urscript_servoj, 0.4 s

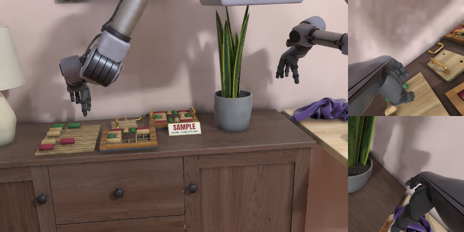R joints -37 28 137 9 -61 23, 301 -328 185, 0 1 -100, 100 0 0, 96, tips 15 -12 123, 26 105 124, 5 106 125, -16 106 122, -40 102 103. L joints -3 32 91 42 -48 -14, 475 441 95, 7 -2 -100, -98 19 -7, 37, tips 15 -21 124, 23 -72 125, 5 -73 125, -11 -40 66, -27 -38 59. Torso joints 599. Base. Camera -1003 505 499, 92 -26 -29, -28 -96 -3
servoj([-0.6461, 0.4898, 2.3920, 0.1579, -1.0651, 0.4039]) # right
rq_move(0) # right
set_thumb([0.015, -0.012, 0.123]) # right
set_index([0.026, 0.105, 0.124]) # right
set_middle([0.005, 0.106, 0.125]) # right
set_ring([-0.016, 0.106, 0.122]) # right
set_little([-0.040, 0.102, 0.103]) # right
servoj([-0.0544, 0.5594, 1.5927, 0.7294, -0.8326, -0.2516]) # left
rq_move(157) # left
set_thumb([0.015, -0.021, 0.124]) # left
set_index([0.023, -0.072, 0.125]) # left
set_middle([0.005, -0.073, 0.125]) # left
set_ring([-0.011, -0.040, 0.066]) # left
set_little([-0.027, -0.038, 0.059]) # left
set_torso([0.599])
set_base([0.000, 0.000, 0.0000])

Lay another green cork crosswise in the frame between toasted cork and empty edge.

servoj([-0.6476, 0.4921, 2.3921, 0.1596, -1.0643, 0.4061]) # right
servoj([0.2727, 0.4843, 1.1098, 0.7902, -0.8423, -0.5336]) # left
set_middle([0.005, -0.072, 0.125]) # left
set_base([0.000, 0.000, -0.0001])
